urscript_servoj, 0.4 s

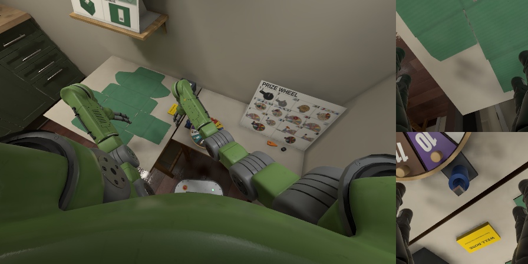R joints -35 33 10 56 137 123 51, 525 112 76, 0 0 -100, -52 86 -1, 126, tips 18 -74 147, 18 74 147, -18 74 147, -18 -74 147. L joints 42 -12 70 52 125 141 -147, 399 486 146, 0 0 -100, 64 -77 0, 126, tips 18 74 147, 18 -74 147, -18 -74 147, -18 74 147. Torso joints 727. Base. Camera 95 7 792, 43 3 -90, 8 -100 0
servoj([-0.6111, 0.5712, 0.1808, 0.9854, 2.3878, 2.1521, 0.8918]) # right
rq_move(0) # right
set_thumb([0.018, -0.074, 0.147]) # right
set_index([0.018, 0.074, 0.147]) # right
set_middle([-0.018, 0.074, 0.147]) # right
set_ring([-0.018, -0.074, 0.147]) # right
servoj([0.7363, -0.2047, 1.2132, 0.9086, 2.1827, 2.4692, -2.5699]) # left
rq_move(0) # left
set_thumb([0.018, 0.074, 0.147]) # left
set_index([0.018, -0.074, 0.147]) # left
set_middle([-0.018, -0.074, 0.147]) # left
set_ring([-0.018, 0.074, 0.147]) # left
set_torso([0.727])
set_base([0.000, 0.000, 0.0000])

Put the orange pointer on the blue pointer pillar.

servoj([-0.5907, 0.4972, 0.2889, 1.0525, 2.2803, 2.3214, 0.7340]) # right
rq_move(42) # right
set_thumb([0.018, -0.060, 0.147]) # right
set_index([0.018, 0.060, 0.146]) # right
set_middle([-0.018, 0.061, 0.147]) # right
set_ring([-0.018, -0.060, 0.146]) # right
servoj([0.7361, -0.2066, 1.2148, 0.9095, 2.1820, 2.4700, -2.5703]) # left
set_base([0.000, 0.000, 0.0002])
